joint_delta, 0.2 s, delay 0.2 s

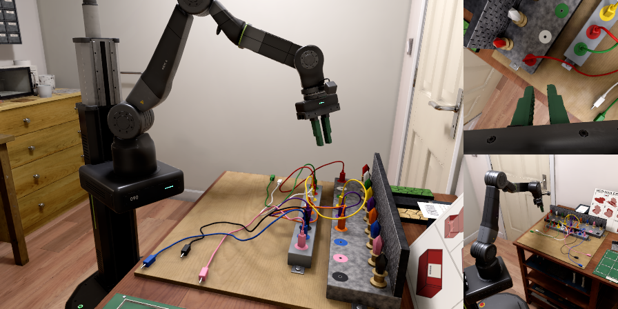R joints -36 39 72 -5 55 61, 601 298 149, 25 9 -97, -36 -92 -18, 17. Torso joints 391. Camera 1119 -547 407, -69 66 -30, 69 73 0

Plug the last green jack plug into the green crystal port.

R564483504662582454500
